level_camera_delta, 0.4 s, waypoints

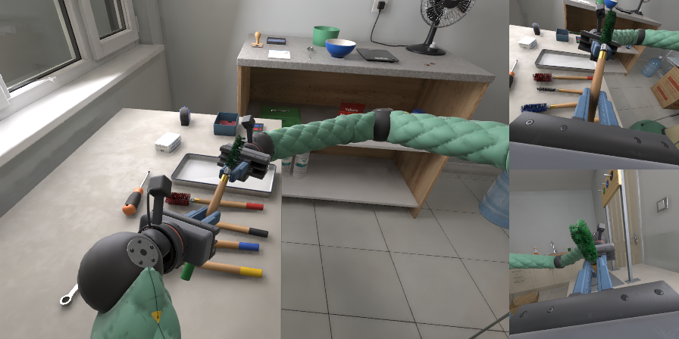R -36 341 446, -30 -27 -92, -94 -8 33, 11. L -68 378 366, 34 42 84, 93 0 -37, 16. Camera 577, 3 59 81, 100 -4 0

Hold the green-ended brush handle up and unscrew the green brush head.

R490496500533445575489 L500500500500501500484
